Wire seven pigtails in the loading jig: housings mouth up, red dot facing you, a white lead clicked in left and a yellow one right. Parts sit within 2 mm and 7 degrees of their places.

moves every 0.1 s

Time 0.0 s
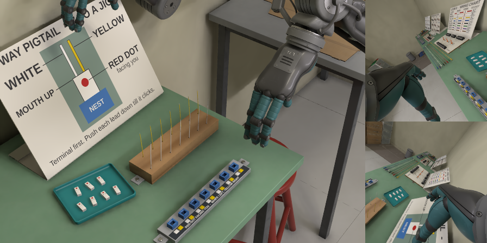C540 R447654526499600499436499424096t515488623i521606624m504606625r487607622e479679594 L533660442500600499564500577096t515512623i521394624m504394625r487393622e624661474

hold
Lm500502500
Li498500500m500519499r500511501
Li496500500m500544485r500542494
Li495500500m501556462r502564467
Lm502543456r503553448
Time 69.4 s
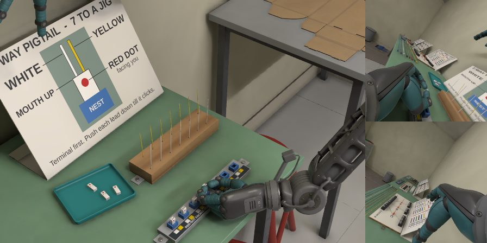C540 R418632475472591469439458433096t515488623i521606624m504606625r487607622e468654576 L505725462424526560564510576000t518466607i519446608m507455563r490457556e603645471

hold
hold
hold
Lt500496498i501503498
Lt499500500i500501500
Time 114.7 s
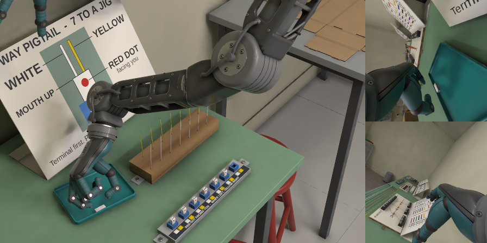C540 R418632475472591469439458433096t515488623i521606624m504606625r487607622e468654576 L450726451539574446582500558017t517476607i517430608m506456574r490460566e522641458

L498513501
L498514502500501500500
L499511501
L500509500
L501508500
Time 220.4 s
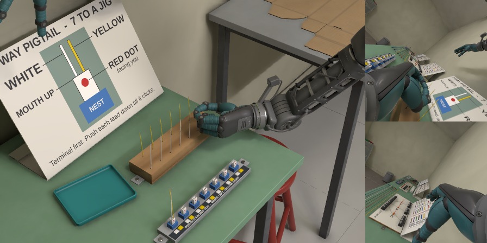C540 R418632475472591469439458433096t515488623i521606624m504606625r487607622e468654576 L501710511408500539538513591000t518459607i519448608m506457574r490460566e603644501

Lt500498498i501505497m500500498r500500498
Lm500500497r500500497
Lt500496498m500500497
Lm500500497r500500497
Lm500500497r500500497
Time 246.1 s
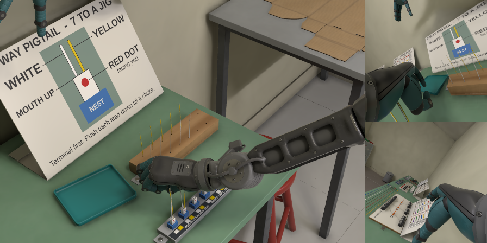C540 R418632475472591469439458433096t515488623i521606624m504606625r487607622e468654576 L478720458456587524588547489006t518468606i518438608m506456574r490460565e591637439

L509518501501499497500
L511521501501500494500
L511522502501500492500
L511522502501500492500
L509520504502500496500
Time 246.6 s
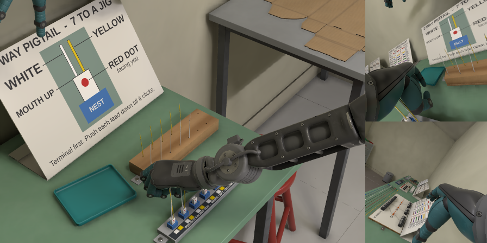C540 R418632475472591469439458433096t515488623i521606624m504606625r487607622e468654576 L482723457471594519594531488006t518468606i518438608m506456574r490460565e588632430

hold
hold
hold
hold
L507520505504500499500
L510523505503500495500
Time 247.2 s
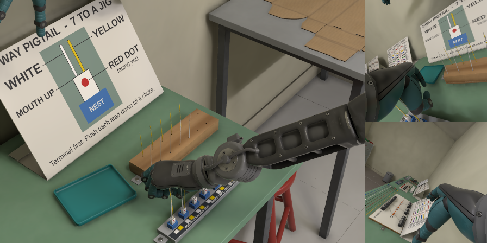C540 R418632475472591469439458433096t515488623i521606624m504606625r487607622e468654576 L483724457475595518595528488006t518468606i518438608m506456574r490460565e586629427

L504519505504501503500
L495513508507501515500
L493510510509500521500
L494509507508500521500e517539559
L494508505508500522500e509535556
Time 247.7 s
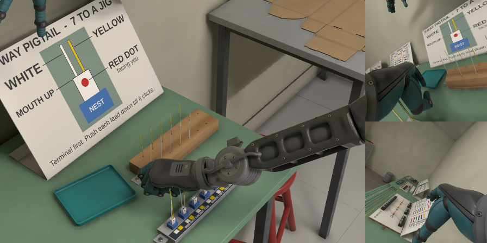C540 R418632475472591469439458433096t515488623i521606624m504606625r487607622e468654576 L479722458462590521591541488006t518468606i518438608m506456574r490460566e590635436

L495507506508500521500
L497510505506499516500
L499513503
L501514503505500507500
hold
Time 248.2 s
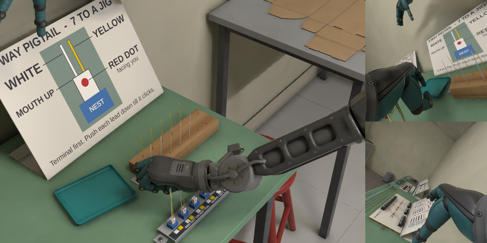C540 R418632475472591469439458433096t515488623i521606624m504606625r487607622e468654576 L476720459450583523584554490006t518468606i518438608m506456574r490460566e592641445

hold
hold
L504507502504501502500
L505499502503501498500
L502493501502501496500
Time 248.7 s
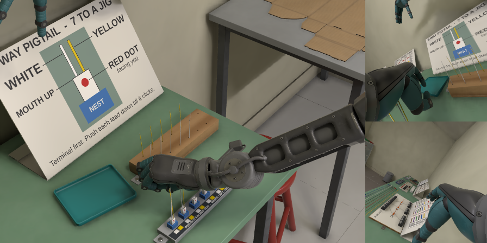C540 R418633475472591469439458433096t515488623i521606624m504606625r487607622e468654576 L478719459455586524587549489006t518468606i518438608m506456574r490460566e592639442

L498490501502500496500
L498490502501500498500
L501492507
L505494520
L507495531502499501500
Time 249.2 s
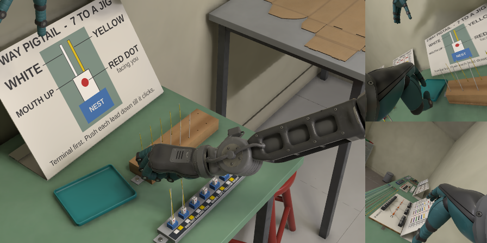C540 R418632475472591469439458433096t515488623i521606624m504606625r487607622e468654576 L478715464457587525588546490006t518468606i518438608m506456574r490460566e593635438

L511496534511495504500
L515498530521490507500
L519500526527486509500
L520500523529484510500
L519500522529484510500
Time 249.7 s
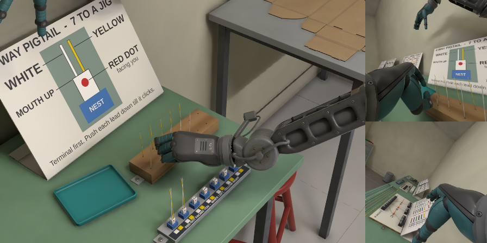C540 R418632475472591469439458433096t515488623i521606624m504606625r487607622e468654576 L486713479440566545580553527006t518468606i518438608m506456574r490460566e604641460

L519500523529484510500
L518500524529484510500
L519501525529484510500
L518501525529485511500
L518501526529485511500e495503541
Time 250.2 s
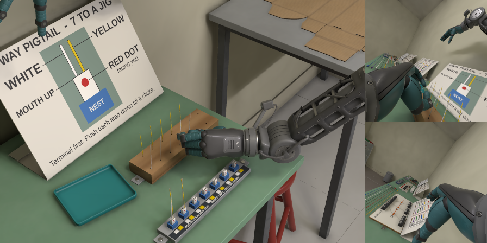C540 R418632475472591469439458433096t515488623i521606624m504606625r487607622e468654576 L495711492419529551558539571006t518468606i518438608m506456574r490460566e607643482

L517501526529485510500e493502540
L516501527528486509500
L509500523522489507500
L500499519514492505500
L489499514507496503500
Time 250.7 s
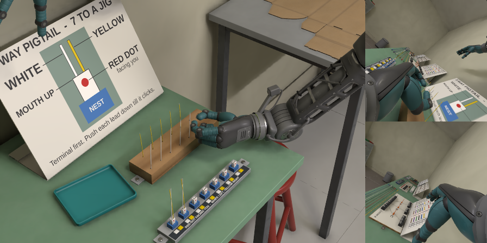C540 R418632475472591469439458433096t515488623i521606624m504606625r487607622e468654576 L499710503408501539538514591006t518468606i518438608m506456574r490460566e604644498

L485500510
L488500505
hold
hold
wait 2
L499501499t499495500i500505500
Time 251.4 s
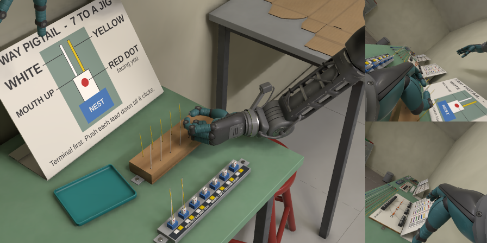C540 R418632475472591469439458433096t515488623i521606624m504606625r487607622e468654576 L496710505408500539538513592006t518468606i518438608m506456574r490460566e600645501

hold
Lt500496500i501505500
Li501505500
Li501505500
Lt500504500i500505500
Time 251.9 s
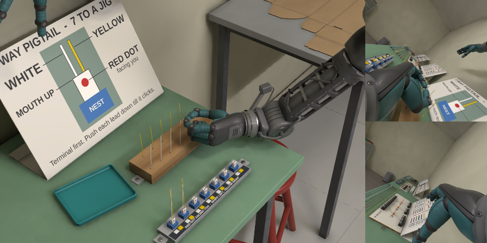C540 R418632475472591469439458433096t515488623i521606624m504606625r487607622e468654576 L495710504408500539538513591000t518463606i519445608m506456574r490460566e600646500

Lt500502500i500501499
Lt500498499i500503498m500500498r500500499
Lt500496500i500502500m500500501r500500501
Lt500495500m500500501
Lt500496501m500500501r500500501
